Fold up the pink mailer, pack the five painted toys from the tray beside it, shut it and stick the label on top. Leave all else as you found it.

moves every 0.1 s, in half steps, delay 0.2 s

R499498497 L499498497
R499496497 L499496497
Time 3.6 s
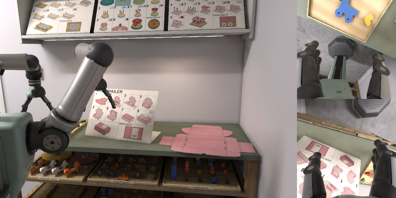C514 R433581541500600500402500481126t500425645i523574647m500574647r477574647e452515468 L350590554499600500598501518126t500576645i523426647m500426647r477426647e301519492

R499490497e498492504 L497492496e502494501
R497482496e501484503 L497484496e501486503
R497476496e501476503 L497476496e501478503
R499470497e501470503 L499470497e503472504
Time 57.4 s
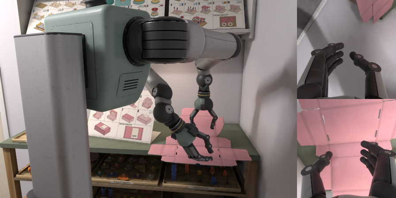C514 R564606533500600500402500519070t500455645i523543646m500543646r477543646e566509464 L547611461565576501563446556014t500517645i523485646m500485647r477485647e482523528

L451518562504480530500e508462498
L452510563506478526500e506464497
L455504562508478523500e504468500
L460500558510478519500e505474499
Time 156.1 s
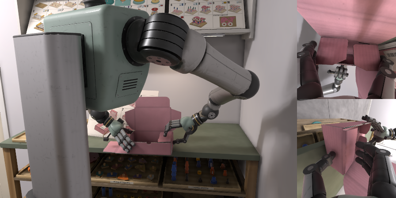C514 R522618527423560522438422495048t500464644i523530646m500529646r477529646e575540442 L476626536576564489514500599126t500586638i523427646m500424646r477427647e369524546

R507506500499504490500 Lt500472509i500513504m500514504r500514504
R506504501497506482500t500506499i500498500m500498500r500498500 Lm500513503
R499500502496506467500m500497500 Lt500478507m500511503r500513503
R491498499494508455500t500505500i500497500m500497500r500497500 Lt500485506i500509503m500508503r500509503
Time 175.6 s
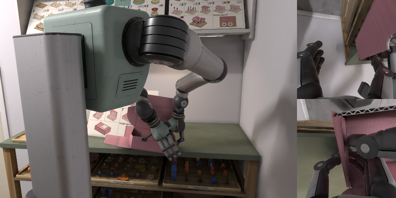C514 R525632536486599506401486500004t500489643i523509641m500510645r477510645e556529468 L524620506556582514501482598115t500566645i523434647m500434647r477434647e433538553

Rt500519492i500486493m500490497r500484493 L503472495t500501500
L505478496
L502488497t500502500
L499496497
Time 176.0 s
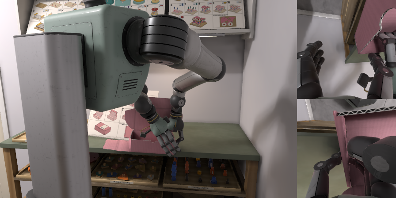C514 R525632536490599506401490501004t500489644i523509641m500510646r477510645e556529468 L524615505556582514501483598114t500566645i523434647m500434647r477434647e435536554

Rt500520491i500485492m500489496r500484492
hold
hold
hold
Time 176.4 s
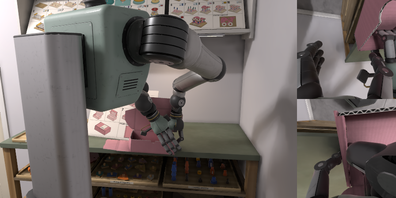C514 R525631536490599506401490501004t500489644i523509642m500510646r477510645e556529468 L524614505556582514501482598116t500568645i523434647m500434647r477434647e435536554

R498500496
L498500499
hold
hold
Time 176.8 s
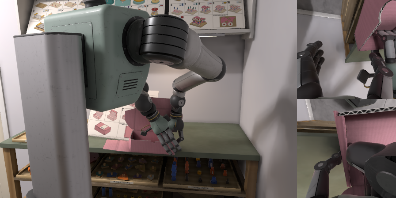C514 R525631536490599506401490501004t500489644i523509642m500510646r477510645e556529468 L524614505556582514501482598116t500568645i523434647m500434647r477434647e435536554

hold
L504504498492502486500e450516503
L509506501485504473500e404534502
L505504507487504470500e405536496
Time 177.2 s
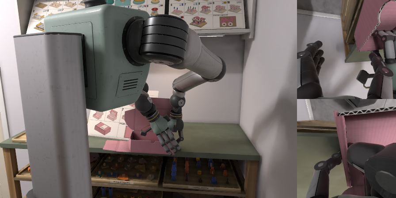C514 R525631536490599506401490501004t500489644i523509641m500510646r477510645e556529468 L525615505559580511501485599116t500568645i523434647m500434647r477434647e430537554

L503506506493502480500e442528492
L503510502e474524489
R501502498 L503510499
L497512498
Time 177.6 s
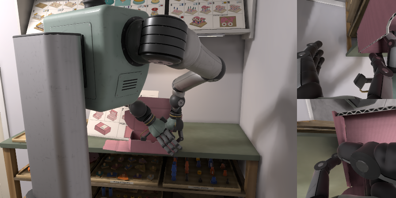C514 R525631536490599506401490501004t500488645i523509641m500510646r477510645e556529468 L526617506569572506501491600116t500568645i523434647m500434647r477434647e417544553

R499504497 L494516499t500499500
L493518500
R499506497 L495522501t500498500
L495524501
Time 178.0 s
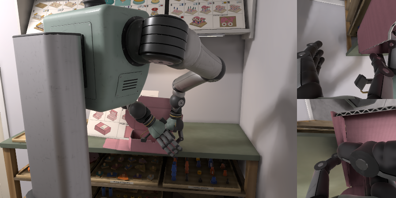C514 R525631536490599506401490501004t500488645i523509641m500510646r477510645e555529468 L525617506570571507501489599118t500569645i523434647m500434647r477434647e416545552

L496524500
Lt500496501
Rt500521490m500491497r500483492 L502512501t500495502
L503500499t500495502
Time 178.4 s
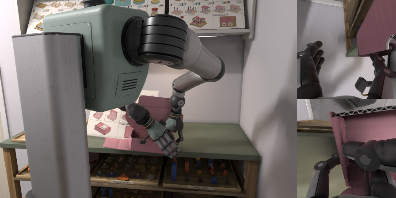C514 R525631536490599506401490501004t500488645i523508641m500509646r477510645e555529469 L524620506569572507501489599118t500570644i523434647m500434647r477434647e416546552

Rt500518492i500490495m500495499r500486493 Lt500496501
R499502497t500515493i500494497m500497500r500488494 Lt500496501
Rt500513495i500496499m500499501r500489495
R499502497t500511495i500498500m500500501r500490495
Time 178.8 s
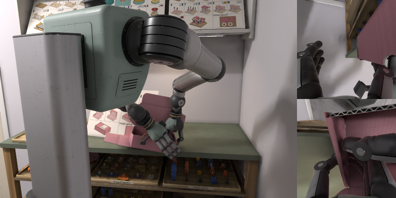C514 R525631536490599506401489501004t500488645i523508641m500509646r477510645e556529468 L525621506569572506501491600115t500567645i523434647m500434647r477434647e416546552

R498502496500500500500t500510496i500499501m500501501r500491496
Rt500509496i500500501r500492496
Rt500508496 Lt500498501
Ri500501500 L499496497
Rr500493497 L497486498
Rt500508497 L496476500t500499500
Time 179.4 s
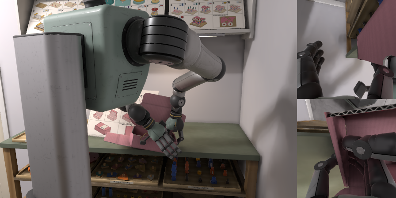C514 R525631536490599505401489500005t500487645i523510643m500510646r477510645e555529468 L525620506569572506501491600115t500567645i523434647m500434647r477434647e416546552

L500472500
R499500497i500499500m500498500r500492497 L504476498t500501500
Ri500498500 L505484496t500501500
Rt500506498m500496499 L502494497t500502500
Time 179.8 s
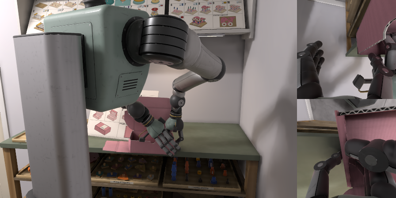C514 R525632536490599505401489500006t500488644i523512643m500511647r477511645e555529468 L524616507570572506501491600114t500566645i523434647m500434647r477434647e415543553

hold
hold
L499508497
L501516498
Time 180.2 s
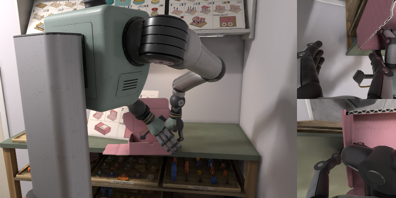C514 R525631536490599505401489500005t500488644i523512644m500511647r477510646e555529468 L525614506569572505501491600116t500568645i523434647m500434647r477434647e415543553

L502516497
L499510497
L499512497
L498514499t500499500
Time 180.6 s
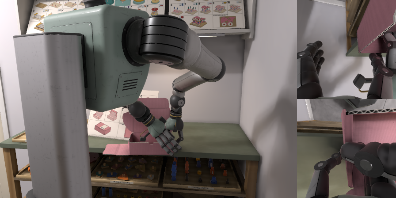C514 R525631536490599505401490500005t500488644i523512644m500511647r477510646e555529469 L525617506570572506501491600117t500568645i523434647m500434647r477434647e415545552

L498516499
L498518499t500498500
hold
L496516500
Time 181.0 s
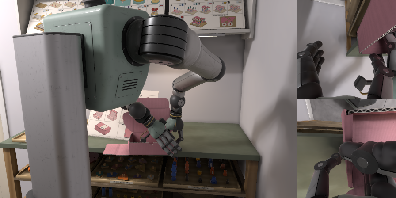C514 R525631536490599505401490500005t500488644i523512644m500511647r477510646e555529469 L525618506570571507501489599118t500569644i523434647m500434647r477434647e416545552

Lt500496501
hold
hold
L494514499t500496502
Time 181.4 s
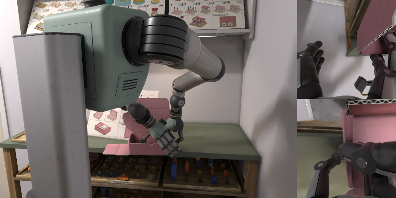C514 R525631536490599505401490500005t500488644i523512644m500511647r477510646e555529469 L525618506570571507502488599118t500569644i523434647m500434647r477434647e416546552

L492514498t500495502
L489514498
L488516497
L488516497t500495502
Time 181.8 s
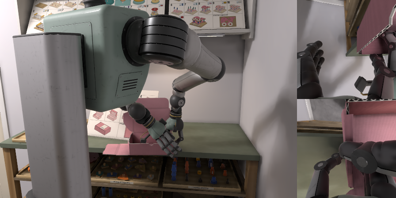C514 R525631536490599505401489500005t500488644i523512644m500511647r477510646e555529469 L525618506570571507502488599117t500569644i523434647m500434647r477434647e416546552

L488516497
L488516497
hold
Lt500495502
hold
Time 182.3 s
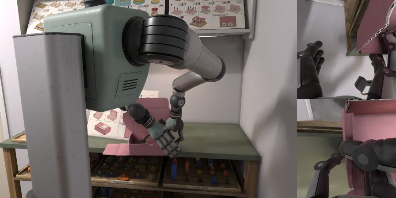C514 R525631536489599505401489500005t500488644i523512644m500511647r477510646e555529468 L525618506571571507503488599117t500568645i523434647m500434647r477434647e415546552

Lt500494502
R501498498499500502500t500505498r500494497 L491514499
R501492498500500504500i500498500m500497499 L493512500
R500490500500500504500r500494498 L496510502t500495501
R500488500500500504500 L499508502
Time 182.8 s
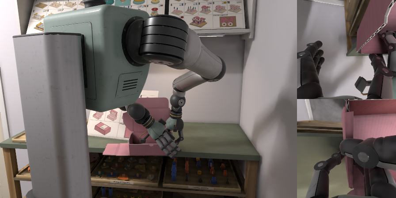C514 R525631535488599505401488500005t500488644i523512644m500511647r477510645e556529468 L525618506570571507503488599115t500567646i523434647m500434647r477434647e415546552

R500488500i500499499r500495498 L499496502e504490505
Rt500505498 L496480500t500499500e499482509
L484472500t500501500
L468470500t500503499
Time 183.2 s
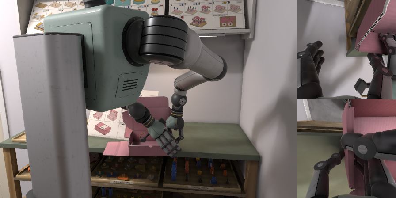C514 R525629536486599505401486500006t500488645i523513645m500511647r477510645e557528468 L524616506570572506501490599112t500563646i523434647m500434647r477434647e415544553

R498498496 L447474500t500504499
Rr500496499 L437482501
L459492499
L485498498
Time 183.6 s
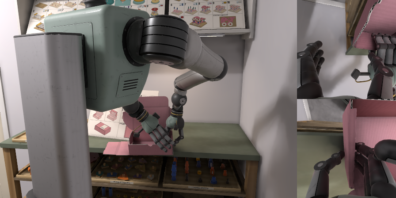C514 R525629536486599505401486500006t500488645i523513644m500511647r477510645e557528468 L514611507569572506501491600114t500566645i523434647m500434647r477434647e405540554

hold
hold
hold
hold
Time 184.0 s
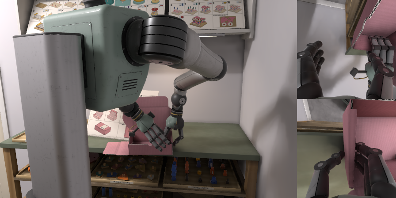C514 R525629536486599505401486500006t500488645i523513644m500511647r477510646e557528468 L513611507569572505501491600115t500567645i523434647m500434647r477434647e403539554

L460498516498502499500t500504500i500496500m500496500r500496500
L424498535495506497500t500508500i500493500m500493500r500493500
L409496538494506494500t500510498i500490498m500491498r500491498
L407496534495506493500t500510496i500490496m500490496r500490496e386450473
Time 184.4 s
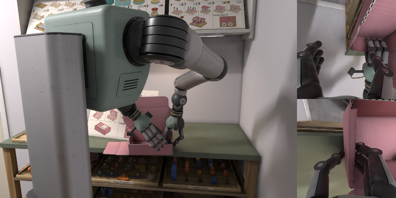C514 R525629536486599505401486500006t500488645i523513644m500511647r477510646e557528468 L502611512570571502504493600126t500573645i523428647m500428647r477428647e392536553

L405498524494504490500t500511494i500490494m500489494r500489494e394450464
L404500518494500487500t500512493i500489493m500488493r500488493
L404502514494500487500t500513491i500488492m500488492r500488492
L406502515495500488500t500513491i500488492m500488492r500488492
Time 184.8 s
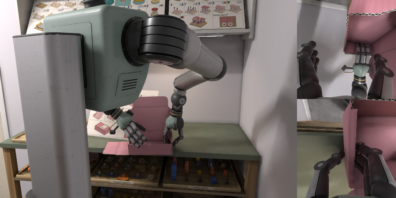C514 R525629536486599505401486500006t500488645i523513644m500511647r477510646e557528468 L483611518575566498505497600126t500582640i523418642m500418641r477417641e367525545

L406506519498500492500t500512491i500489493m500490493r500490493
L409512526t500508494
L420518535
L436526544501500503500
